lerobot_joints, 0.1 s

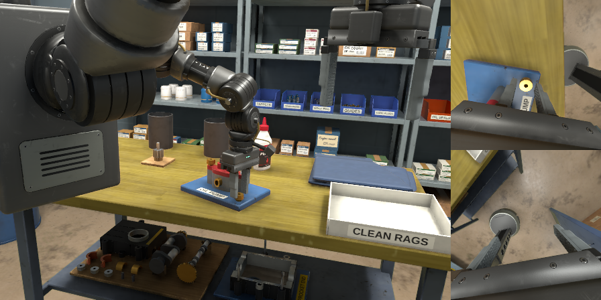R joints 5 135 7 121 -72 43 130, 329 -482 1347, 0 0 -100, 0 -100 0, 110. L joints 95 -15 -124 58 -62 23 81, 572 -40 1018, -1 0 -100, -100 -7 1, 36. Torso joints 887. Camera -160 -701 1422, 68 67 -28, 71 -71 3
{"right_j1.pos": 4.6, "right_j2.pos": 134.6, "right_j3.pos": 7.1, "right_j4.pos": 121.5, "right_j5.pos": -72.1, "right_j6.pos": 43.3, "right_j7.pos": 129.7, "right_grip.pos": 100, "left_j1.pos": 95.2, "left_j2.pos": -14.9, "left_j3.pos": -123.8, "left_j4.pos": 57.9, "left_j5.pos": -61.6, "left_j6.pos": 22.6, "left_j7.pos": 80.8, "left_grip.pos": 33, "t1.pos": 887.5}

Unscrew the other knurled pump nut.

{"right_j1.pos": 4.6, "right_j2.pos": 134.6, "right_j3.pos": 7.1, "right_j4.pos": 121.5, "right_j5.pos": -72.1, "right_j6.pos": 43.3, "right_j7.pos": 129.7, "right_grip.pos": 100, "left_j1.pos": 98.4, "left_j2.pos": -14.5, "left_j3.pos": -124.6, "left_j4.pos": 60.5, "left_j5.pos": -60.7, "left_j6.pos": 24.8, "left_j7.pos": 72.8, "left_grip.pos": 33, "t1.pos": 887.5}
